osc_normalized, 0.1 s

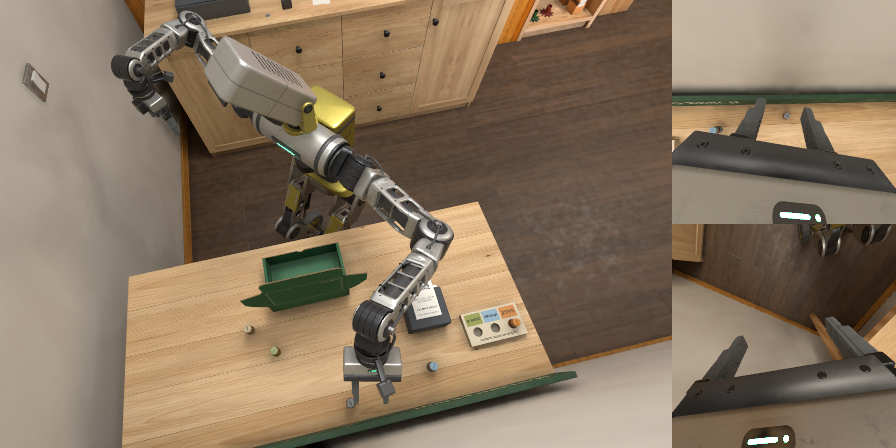R 269 -400 265, 0 0 -100, 0 100 0, 110. L 480 596 311, 46 38 -80, 63 -78 -1, 50. Base. Camera 499 559 1132, -31 -30 -90, -64 77 -4

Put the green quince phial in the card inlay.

[0.000, 0.000, 0.000, 0.000, 0.000, 0.000, -1.00, 0.042, -0.086, -0.061, -0.016, 0.012, -0.083, 0.09, 0.000, 0.000, 0.000]
